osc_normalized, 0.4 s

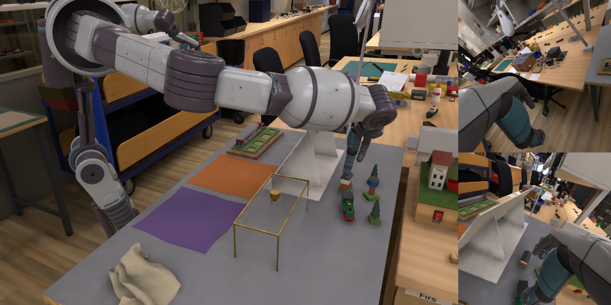R 630 -659 1008, -10 13 -99, 84 54 -1, 85, tips 22 5 153, 33 110 155, 9 110 154. L 522 403 1128, 0 0 -100, -100 0 0, 35, tips 21 -20 153, 21 -96 155, 9 -54 93. Base. Camera -97 -1350 1506, 38 82 -44, 90 -44 -3

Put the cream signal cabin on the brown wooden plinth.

[0.268, 0.256, -0.245, 0.023, 0.008, -0.001, -0.25, -0.001, 0.048, 0.000, 0.000, -0.025, 0.000, 0.000, -0.029, 0.000, 0.000, 0.000, 0.000, 0.000, 0.000, 0.000, 0.41, 0.000, 0.000, 0.000, 0.000, 0.000, 0.000, 0.000, 0.000, 0.000, 0.000, 0.000, 0.000]
